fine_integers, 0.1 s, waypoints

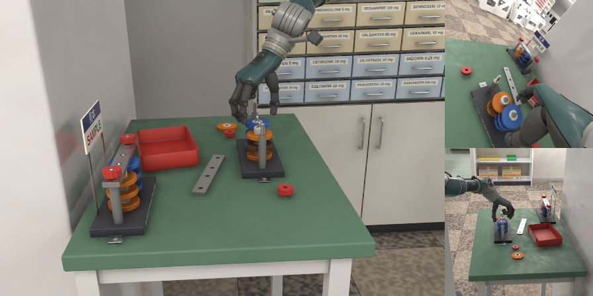R 492 -42 106, 0 0 -100, 78 62 -1, 72, tips 15 3 124, 24 90 125, 6 90 126, -10 40 66, -22 39 59. Camera 452 920 406, 12 -92 -37, -99 -12 -3
49226,-4220,10596,-13682,-28252,97,7199,1498,313,12417,2423,9011,12526,592,9014,12556,-1032,4014,6604,-2169,3878,5942

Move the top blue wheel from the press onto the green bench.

49277,-4204,10417,-13770,-28211,114,6909,1502,619,12418,2371,8721,12525,590,8774,12557,-1039,4029,6554,-2144,3877,5943
